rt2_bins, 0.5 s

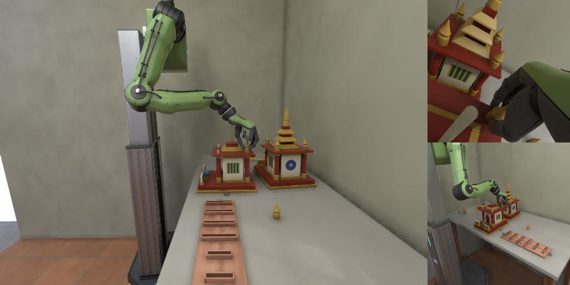R 360 -267 185, 5 0 -100, 96 -27 5, 15, tips 15 33 124, 24 63 125, 6 63 125, -11 43 56. Base. Camera 160 -1025 354, 8 98 -19, 100 -9 -3

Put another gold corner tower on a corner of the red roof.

0 128 120 147 125 130 122 164 128 119 129 128 134 128 128 134 128 128 126 134 128 128 128
